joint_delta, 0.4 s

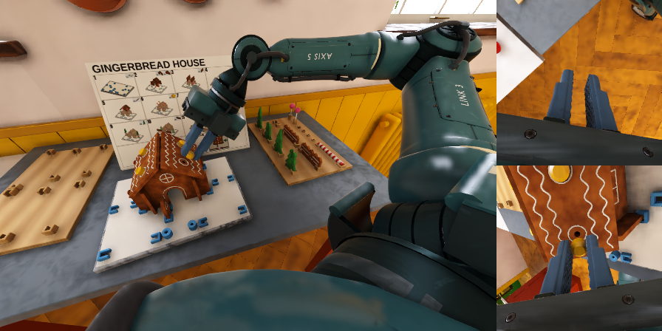R joints 123 56 -109 120 -55 51 67, 402 -92 146, 12 63 -77, -15 -75 -64, 17. L joints 167 61 -134 94 123 -115 136, 348 390 291, 0 1 -100, -94 -35 0, 15. Torso joints 252. Base. Head -32 43. Camera 100 -44 365, 62 -39 -68, -53 -85 0

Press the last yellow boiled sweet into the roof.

R498499501495498495500496 B500500500
